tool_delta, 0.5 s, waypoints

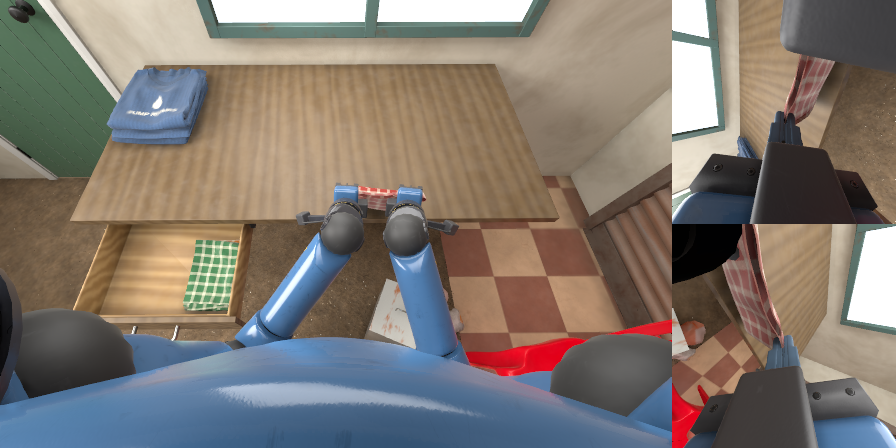R 178 598 401, 25 59 77, 3 -80 60, 3. L 28 597 407, 7 60 80, -3 80 -60, 3. Base. Camera 1595, 0 88 47, 100 0 0

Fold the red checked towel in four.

R527538461511503496501 L467464464488498497497 B500500500
